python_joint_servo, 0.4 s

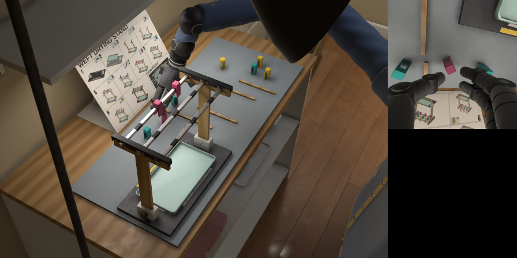R joints 101 45 -101 93 -68 6 50, 892 -257 90, 22 21 -95, -2 98 21, 26, tips 0 -25 177, 15 23 178, -15 24 178. Torso joints 627. Base. Camera 248 908 1318, 29 -64 -71, -91 -41 0
arm.servo_j([1.770, 0.788, -1.771, 1.631, -1.194, 0.103, 0.874])
arm.gripper.move(0.026)
arm.move_thumb(0.000, -0.025, 0.177)
arm.move_index(0.015, 0.023, 0.178)
arm.move_middle(-0.015, 0.024, 0.178)
torso.move(0.627)
base.move(0.000, 0.000, 0.000)

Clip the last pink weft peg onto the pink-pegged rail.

arm.servo_j([1.768, 0.787, -1.779, 1.631, -1.186, 0.100, 0.873])
arm.gripper.move(0.025)
arm.move_middle(-0.015, 0.023, 0.178)
